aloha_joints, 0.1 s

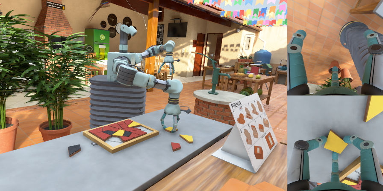R joints 86 79 -99 107 -122 92 -46, 394 -461 16, 0 0 -100, -66 -75 0, 47, tips 0 -32 147, 28 16 147, -27 16 147. L joints 118 58 -94 119 -111 124 -55, 390 280 253, 0 0 -100, 26 -97 0, 142, tips 0 82 147, 71 -41 147, -71 -41 147. Torso joints 307. Base. Camera 287 -1550 454, -5 97 -23, 100 7 6
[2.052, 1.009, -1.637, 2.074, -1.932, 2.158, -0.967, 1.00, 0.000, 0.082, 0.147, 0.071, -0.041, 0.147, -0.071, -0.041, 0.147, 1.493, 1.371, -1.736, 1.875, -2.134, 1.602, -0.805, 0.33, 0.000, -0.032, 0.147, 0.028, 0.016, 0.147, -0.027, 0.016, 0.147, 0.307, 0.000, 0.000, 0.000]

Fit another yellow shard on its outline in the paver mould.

[2.052, 1.009, -1.637, 2.074, -1.932, 2.158, -0.967, 1.00, 0.000, 0.082, 0.147, 0.071, -0.041, 0.147, -0.071, -0.041, 0.147, 1.501, 1.372, -1.733, 1.878, -2.135, 1.614, -0.809, 0.22, 0.000, -0.027, 0.145, 0.021, 0.012, 0.144, -0.021, 0.011, 0.144, 0.307, 0.000, 0.000, 0.000]
